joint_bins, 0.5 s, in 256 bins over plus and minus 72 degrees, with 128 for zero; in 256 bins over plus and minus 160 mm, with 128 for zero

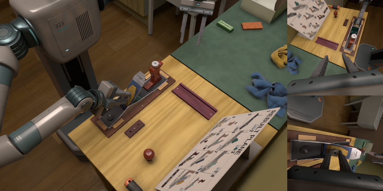R joints 81 47 -89 137 -98 45 -93, 423 -11 76, 1 71 -71, -4 71 71, 28. L joints 114 81 -96 128 -70 72 -13, 471 323 193, 25 -44 -86, -87 -50 0, 58. Torso joints 644. Base. Camera 906 -346 959, -41 37 -83, 70 71 -3

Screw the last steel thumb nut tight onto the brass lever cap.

122 128 135 129 127 132 233 0 128 128 128 128 128 128 128 116 128 128 128 128
